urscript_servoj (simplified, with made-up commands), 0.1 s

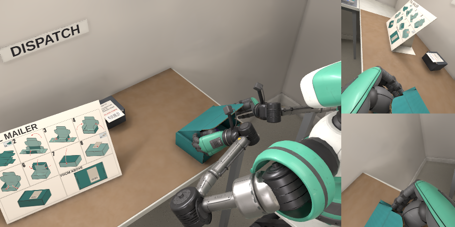R joints 32 45 -59 129 -5 -92 157, 469 -128 123, 71 41 -57, 34 -91 -23, 2, tips 15 34 124, 22 50 125, 5 52 126, -12 52 121, -28 49 109. L joints 46 32 -75 124 -5 -111 173, 452 84 125, 79 -26 -56, -16 -96 23, 0, tips 15 -38 124, 21 -52 124, 5 -53 125, -12 -53 121, -27 -50 110. Torso joints 326. Base. Camera -189 781 1137, 54 -48 -69, -65 -76 1
right: servoj([0.5538, 0.7824, -1.0273, 2.2587, -0.0912, -1.6041, 2.7426])
right: rq_move(249)
right: set_thumb([0.015, 0.034, 0.124])
right: set_index([0.022, 0.050, 0.125])
right: set_middle([0.005, 0.052, 0.126])
right: set_ring([-0.012, 0.052, 0.121])
right: set_little([-0.028, 0.049, 0.109])
left: servoj([0.7950, 0.5653, -1.3145, 2.1585, -0.0917, -1.9458, 3.0126])
left: rq_move(255)
left: set_thumb([0.015, -0.038, 0.124])
left: set_index([0.021, -0.052, 0.124])
left: set_middle([0.005, -0.053, 0.125])
left: set_ring([-0.012, -0.053, 0.121])
left: set_little([-0.027, -0.050, 0.110])
set_torso([0.326])
set_base([0.000, 0.000, 0.0000])

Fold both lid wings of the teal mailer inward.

right: servoj([0.5240, 0.8097, -0.9964, 2.3084, -0.0784, -1.6121, 2.7250])
right: rq_move(240)
right: set_thumb([0.015, 0.032, 0.124])
right: set_index([0.022, 0.054, 0.125])
right: set_middle([0.006, 0.056, 0.126])
right: set_ring([-0.012, 0.056, 0.121])
right: set_little([-0.028, 0.054, 0.109])
left: servoj([0.7948, 0.5669, -1.3120, 2.1605, -0.0857, -1.9382, 3.0101])
left: set_thumb([0.014, -0.048, 0.120])
left: set_index([0.020, -0.049, 0.123])
left: set_middle([0.004, -0.047, 0.123])
left: set_little([-0.027, -0.050, 0.109])
set_base([0.000, 0.000, -0.0002])
